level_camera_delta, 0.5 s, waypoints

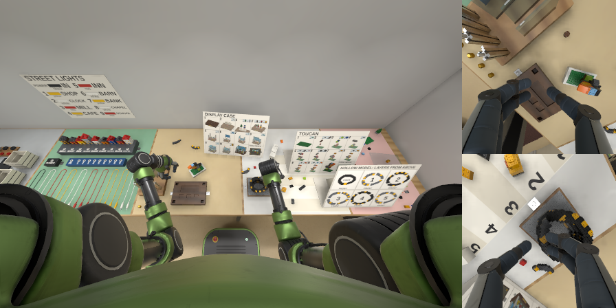R 211 870 360, -3 100 -3, -61 -4 -79, 23, tips 0 -21 146, 12 19 147, -12 19 147. L -337 798 353, -1 100 0, 68 0 73, 24, tips 0 21 146, 12 -20 147, -12 -20 147. Base. Head 0 59. Camera 960, 0 86 51, 100 0 0

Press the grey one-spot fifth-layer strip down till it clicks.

R504517503500500500499t500500500i500500500m500500500 L500500500500500500501t500499500i500501500m500500500 B500500500
